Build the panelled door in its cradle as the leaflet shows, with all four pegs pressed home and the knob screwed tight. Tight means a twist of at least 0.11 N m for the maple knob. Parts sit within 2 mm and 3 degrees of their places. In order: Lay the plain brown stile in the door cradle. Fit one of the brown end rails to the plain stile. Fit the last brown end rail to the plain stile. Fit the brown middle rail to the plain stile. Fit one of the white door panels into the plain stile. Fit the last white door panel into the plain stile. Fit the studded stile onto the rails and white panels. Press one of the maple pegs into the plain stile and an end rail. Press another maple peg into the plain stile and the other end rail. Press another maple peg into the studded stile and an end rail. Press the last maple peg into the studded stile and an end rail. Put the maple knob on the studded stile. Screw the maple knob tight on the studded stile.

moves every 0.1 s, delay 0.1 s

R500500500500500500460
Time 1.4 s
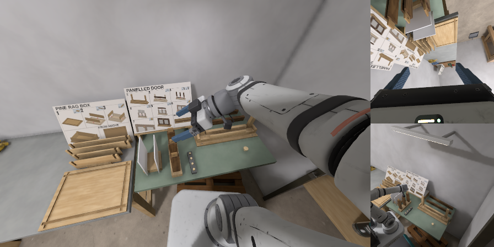C547 R493582327422562505492499400110e540520235

R504503507500500498460
R511507518501500495460
R519514531502500491466
R525519541502500487500
R528523546502499485500
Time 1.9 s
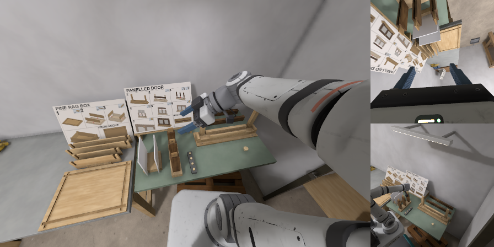C547 R500587338429570506493501400072e539517246

R530525549503499484500
R530526549503500484500
R530526547504500483500
R530527547504500483500
R530528547503499483500
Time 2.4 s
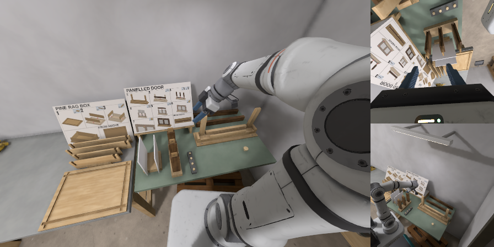C547 R516600362451587509495508400065e540515271

R530528546503500483500
R530529546503500483500
R529529545504500483500
R529530546504499483500
R529530546504499483500
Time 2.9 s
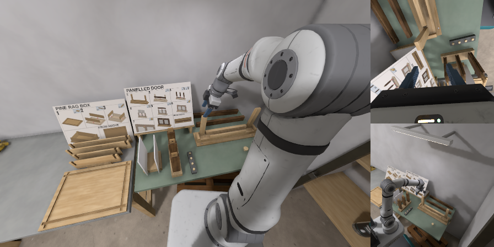C547 R531615385478597513499513401065e540519294

R529530545504500484500
R528531544504500484500
R528531544503500484500
R528532544503500484500
R528532544503500484500
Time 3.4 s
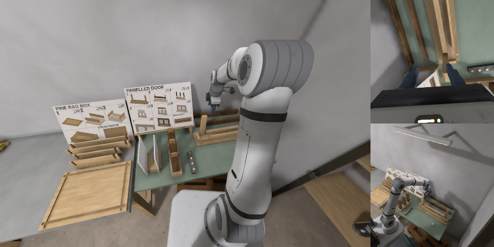C547 R547631408505598517504516401065e541529316

R527532543504499484500
R527532543504499485500
R526534543503499486500
R526534542503500486500
R524533540503500487500
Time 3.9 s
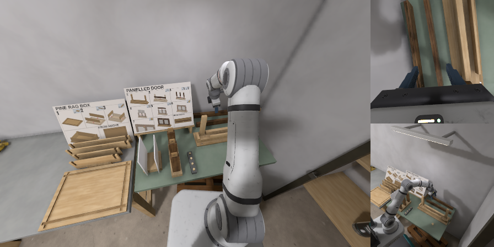C547 R561648429530593521509519402065e540546337

R522530536503500489500
R517523527503500491500
R511516518502500494500
R506508510501499496500
R504504506
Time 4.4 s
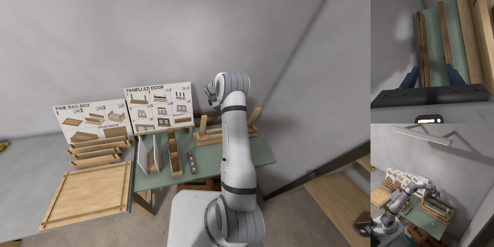C547 R569659442542588523512520403065e541559349

R502502504501500499500
hold
hold
hold
R501503509
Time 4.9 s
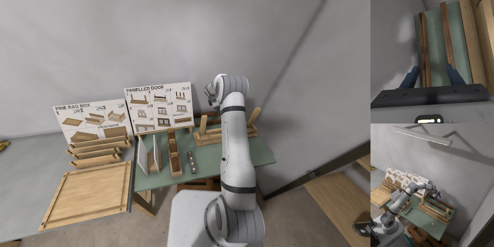C547 R569659443543587524513520403065e541560349

R503509519
R504519525
R505526524500501500500
R505530516
R504531508
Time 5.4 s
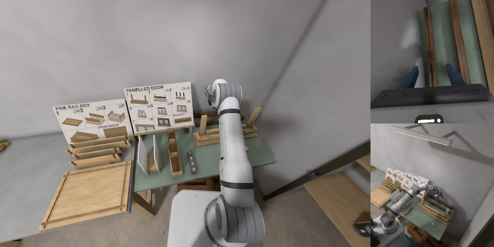C547 R571669453543587523511520403065e542575357

R503529502
R503526501
R502518501
R501511501500500500460
R500504500500500500460
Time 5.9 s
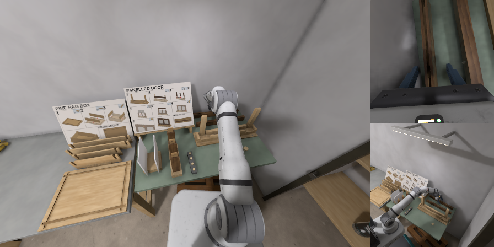C547 R573680454543587523512520403064e542582360

R500502499500500500460
R500500500500499500460
R500500500500499500460
R500500499500500500463
hold
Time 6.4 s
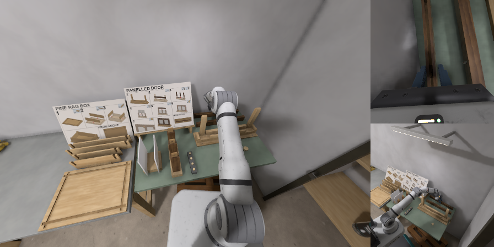C547 R573681454543587523512520403022e543582360

hold
hold
R501488498
R502475496
R505459491500500500500
R508451484499500500500
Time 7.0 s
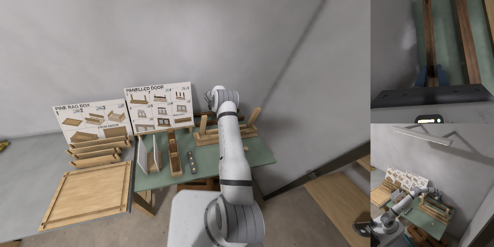C547 R573675452543587523512520403022e543576357

R512448479
R515449476499500499500
R518451473
R519452472498500500500
R520453471498500500500
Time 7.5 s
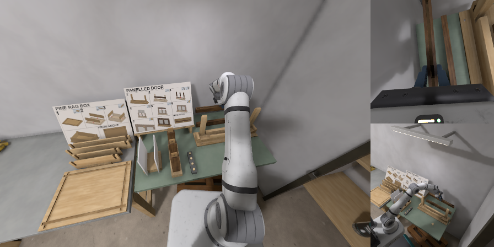C547 R580650441543587522513519403022e546554344

R520455470498500500500
R521456468
R522457466498500499500
R522459464498500499500
R522462462497500500500
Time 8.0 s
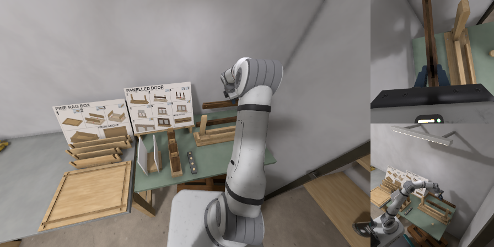C547 R590628424543588520513515402022e550537328

R521466459497500500500
R520471456497500499500
R515486452496499499500
R508503452495499499500
R497525462495499499500
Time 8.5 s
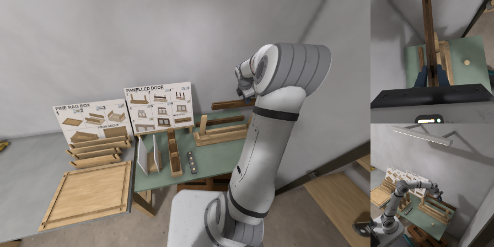C547 R599616402543589515515510402022e551526310

R486541475496500499500
R479551487497500500500
R478552494497499500500
R477551499497499500500
R477550502
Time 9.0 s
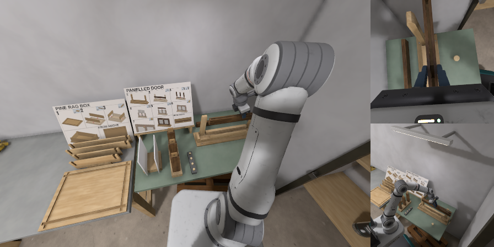C547 R591638393545589510516504401022e549530317

R479546504498500500500
R483539503
R488527503499499500500
R493517502499499500500
R496509501
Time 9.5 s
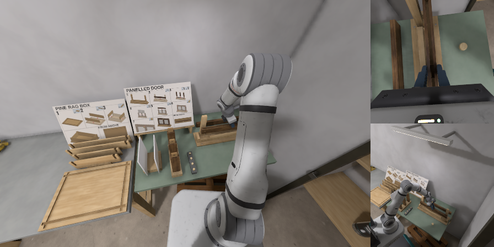C547 R583658395545589508517501401022e547538328

R498505500
R499502500
hold
hold
hold
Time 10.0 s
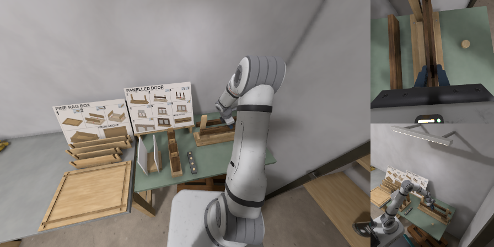C547 R582660395545589508517500401022e547539330

R500503503
R500508506499499499500
R500512505
R500512502
R500513500
R500514499
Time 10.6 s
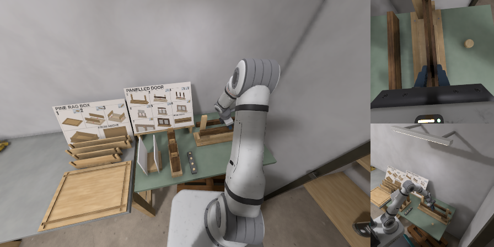C547 R582665397546589508518499402022e547543334

R500513499
R499510499
R498507499
R498507499
hold
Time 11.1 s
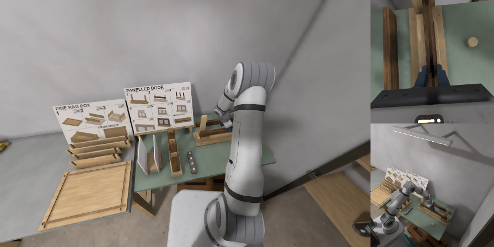C547 R583670398546588508518500402022e547545337

hold
R499503500500500501500
R500501500500500500500
R500502500500500499500
R500504500500500498500
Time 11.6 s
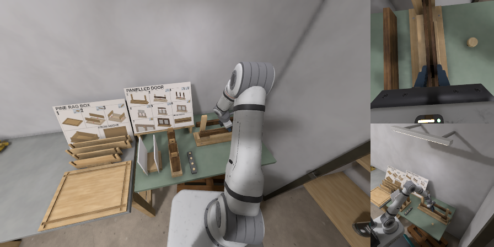C547 R583670397547588508518500402022e547545336

R500504500500500498500
R499503500
hold
R500501500500500500500
hold
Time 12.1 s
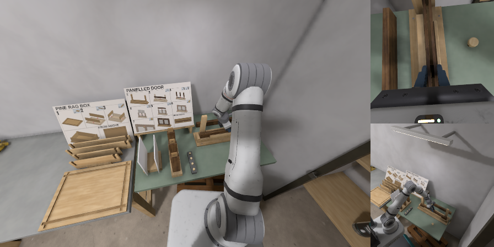C547 R583671398549587508518500402022e547546338

hold
R500501500500500500515
hold
hold
hold
R500499500
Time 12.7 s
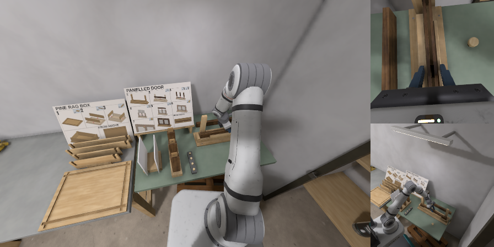C547 R583671397549587508518500402036e547546338

R498490499500499500500
R495481498500497500500
R491477496500491500500
R489479495500484501500
R486482492500481501500
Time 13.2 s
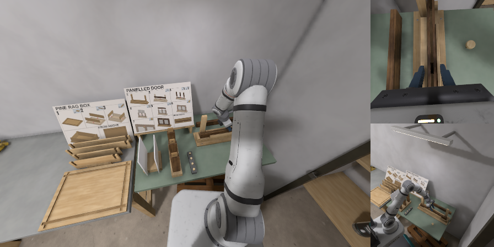C547 R580663396548587514530499404037e545540331

R484483490500480501500
R482484488499480501500
R481484487499480501500
R480485486499480501500
R479486486500480501511
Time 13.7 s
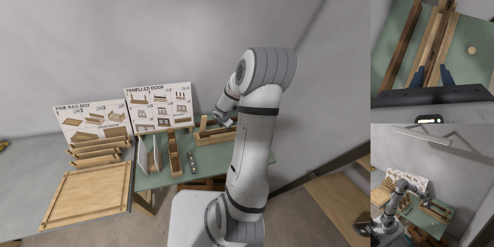C547 R570655390539588529561499421037e543530318

R480486486500480501500
R480487485499481501500
R479487484499481501500
R478488485499480501500
R479488485499480501500
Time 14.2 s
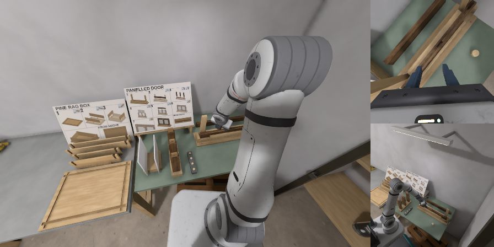C547 R559649383526588539585499447048e541523304

R479489485499480500500
R479490485500481500500
R480491485499481501500
R483491486499483501500
R485492488500485500500
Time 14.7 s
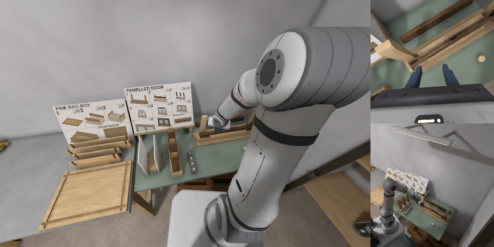C547 R549643376511589544597499477048e540519292

R485494489499486500500
R485495490499486500500
R486495490499486500500
R486494489499486500500
R484493487499485500500
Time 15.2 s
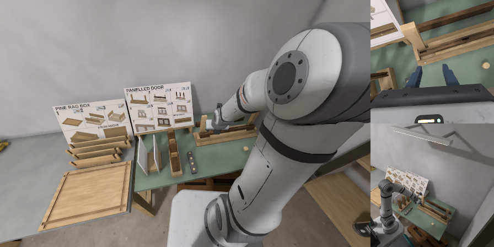C547 R541640370500590544600499502048e540517284

R482493486499483500500
R480492485499481500500
R480491485499480501500
R480492485499479500500
R481493485499479500500
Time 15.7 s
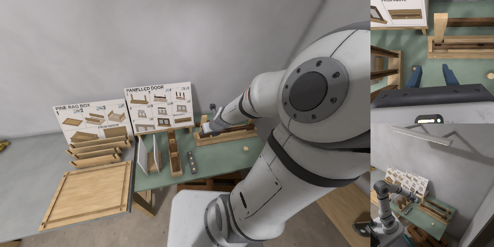C547 R531636363486591540594500534048e540516276

R481493484499480500500
R482493484499480500500
R482493485499480500500
R482494485499480500500
R482494485500480500500
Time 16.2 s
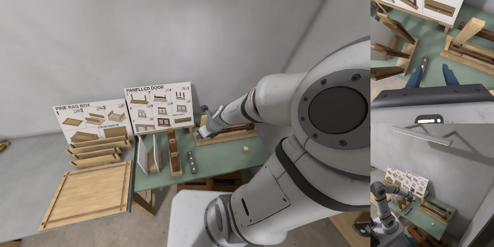C547 R522633355473591531576500565048e540515270

R482495485500480500500
R482494485499480500500
R483494486499480499500
R484495485499480499500
R483495485500480500500
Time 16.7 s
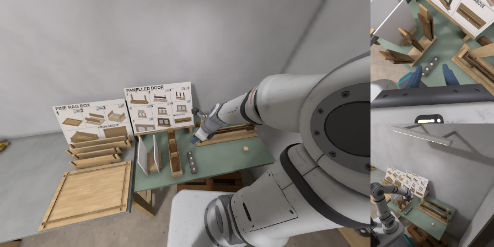C547 R513630347465592519549500587048e540515267

R483495486500480500500
R484495487501480499500
R484495485500481499500
R483495483499481500500
R483494482498480500500
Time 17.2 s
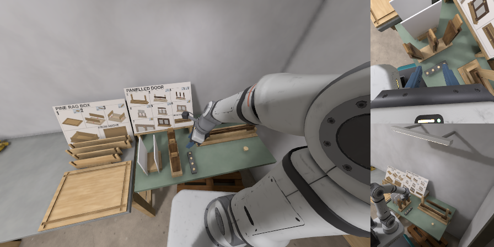C547 R504628340462592507516500599048e540515265

R483494483499480499500
R483494484500482499500
R484494485500484500500
R489495488500488500500
R493496492500493500500
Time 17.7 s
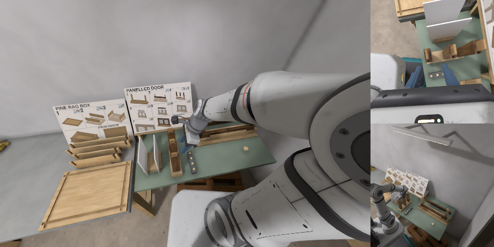C547 R496625332463593495486500599048e540515264

R496498496500496500500
R497499498
R499500499499499500500
hold
hold
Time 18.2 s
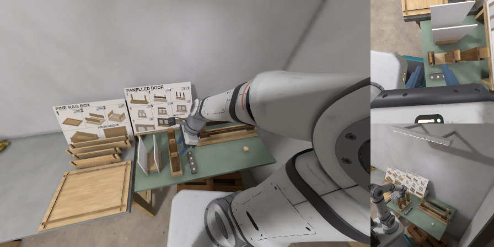C547 R495624331463593493482501598048e540515264

hold
R495509498
R490519497
R486530496501499500500
R486534497
R488532496
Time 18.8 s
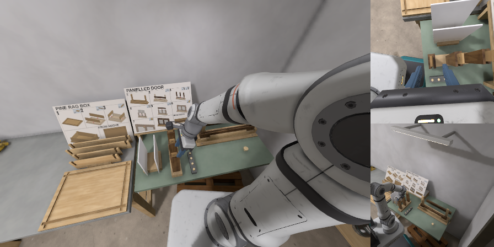C547 R491633330463593493482500598048e537515273

R491526498
R494517499
R497509499500500500460
R499503500500500500460
R500502500500500500460
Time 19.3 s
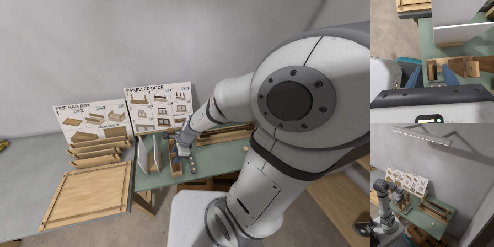C547 R487643329463593493481500598048e533516280

R500501500500500500460
R500500500500500500464
hold
hold
hold
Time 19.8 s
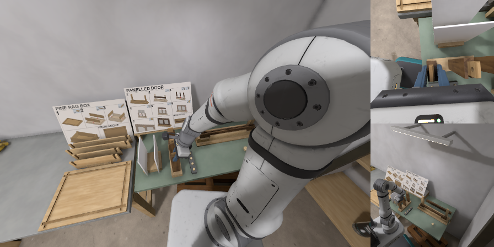C547 R487644329463593493481500598021e532516281

hold
R500488500
R500477500500501500500
R501470500500502500500
R503472501500505500500
R508476506500511500500
